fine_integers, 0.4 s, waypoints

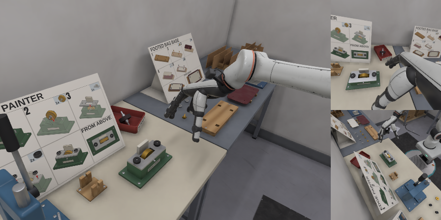R 642 -103 168, 5 38 -92, 93 -34 -9, 136, tips 21 -16 175, 34 148 177, 9 149 178, -14 57 94, -30 55 84. Camera 283 455 643, 52 -66 -54, -75 -66 8
64176,-10347,16760,-23288,-15946,-3774,13630,2115,-1587,17513,3406,14803,17727,883,14918,17812,-1398,5683,9361,-3007,5522,8427

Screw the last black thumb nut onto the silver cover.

61118,-12650,18175,-19940,-17780,-5231,13630,2134,-1549,17561,3408,14857,17726,882,14938,17810,-1406,5693,9345,-2968,5535,8392
